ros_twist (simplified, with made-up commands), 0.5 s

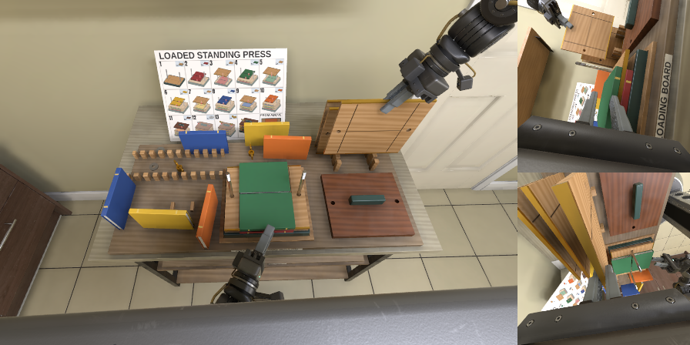R 581 -344 289, 2 47 -88, -100 3 0, 8. L 343 -43 96, 87 -49 0, 0 0 -100, 24. Base. Camera 120 -5 722, 55 -3 -84, -6 -100 0

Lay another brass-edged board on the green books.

right_twist: {linear: {x: -0.001, y: 0.000, z: 0.000}, angular: {x: 0.00, y: 0.00, z: 0.00}}
right_gripper: {position: 0.000}
left_twist: {linear: {x: -0.024, y: 0.000, z: 0.000}, angular: {x: 0.00, y: 0.00, z: 0.00}}
left_gripper: {position: 0.024}
cmd_vel: {linear: {x: 0.000, y: 0.000}, angular: {z: 0.000}}
